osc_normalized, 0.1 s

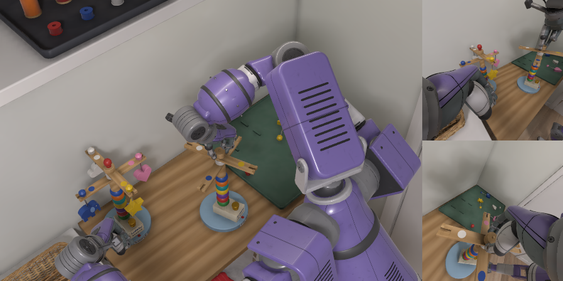R 420 -35 290, 2 0 -100, -13 -99 -1, 24, tips 15 26 124, 23 65 126, 6 65 126, -10 43 56. L 423 323 267, -25 -43 -87, -87 50 0, 0, tips 21 -44 81, 17 -48 125, 6 -44 74, -10 -40 66. Base. Camera -219 680 1344, 47 -50 -72, -77 -63 -6

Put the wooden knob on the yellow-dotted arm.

[0.000, 0.000, 0.000, 0.000, 0.000, 0.000, 0.80, 0.000, 0.000, 0.000, 0.000, 0.000, 0.000, 0.000, 0.000, 0.000, 0.000, 0.000, 0.000, 0.000, 0.000, 0.000, 0.000, 0.000, 0.000, 1.00, 0.000, 0.000, 0.000, 0.000, 0.000, 0.000, 0.000, 0.000, 0.000, 0.000, 0.000, 0.000, 0.000, 0.000, 0.000]
